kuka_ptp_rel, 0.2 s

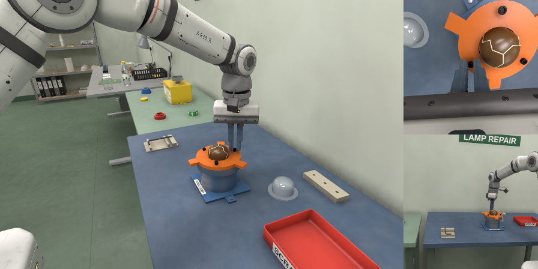R joints -18 41 75 0 65 -44, 667 197 113, -1 0 -100, -88 48 1, 8. Torso joints 434. Camera 385 -311 419, 31 85 -42, 93 -36 -4

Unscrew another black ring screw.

PTP_REL {A1 -0.05, A2 -0.30, A3 0.62, A4 -0.14, A5 -0.86, A6 -25.81}
GRIP(0.0)
